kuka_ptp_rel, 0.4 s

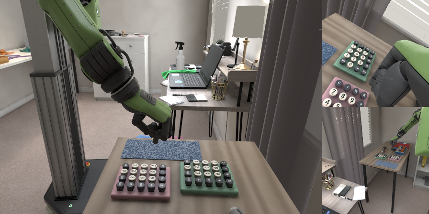R joints -53 94 59 30 104, 358 -659 155, 1 10 -99, 99 -14 -1, 0, tips 21 44 80, 18 47 124, 6 43 75, -10 40 67. Torso joints 753. Base. Camera 336 -1141 434, 7 93 -37, 100 -7 1

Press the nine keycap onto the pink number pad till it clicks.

PTP_REL {A1 -0.03, A2 -0.27, A3 0.43, A4 -0.49, A5 -0.21}
SET_torso({t1 26.5})
